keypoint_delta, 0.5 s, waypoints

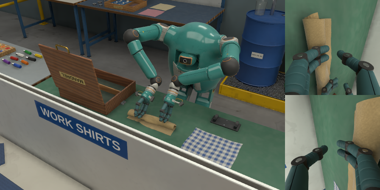R -45 934 1204, -48 49 -72, 27 87 41, 20, tips 0 -19 145, 12 17 147, -12 18 147. L 97 941 1161, -38 71 -59, -40 -70 -59, 17, tips 0 19 145, 12 -15 146, -12 -15 146. Base. Camera 983, -1 56 83, 100 2 0

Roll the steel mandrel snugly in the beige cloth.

R495468497513552521525547540t500499501i500502500m500500499 L479514468486465481484480480t500501501i500495502m500494502 B500500500
